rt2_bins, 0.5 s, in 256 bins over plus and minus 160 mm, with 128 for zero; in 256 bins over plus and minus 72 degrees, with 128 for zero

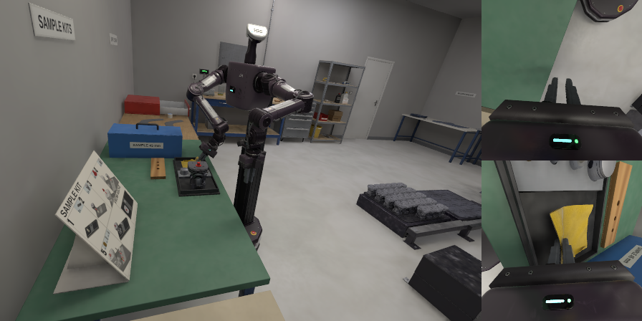R 360 -13 40, 53 -20 -82, 77 -29 57, 4. L 428 520 181, 0 0 -100, -100 7 0, 15. Base. Camera 1112 1182 661, -63 -67 -38, -76 64 14

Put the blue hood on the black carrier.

0 128 128 128 128 128 128 186 128 128 128 128 128 128 219 128 128 128
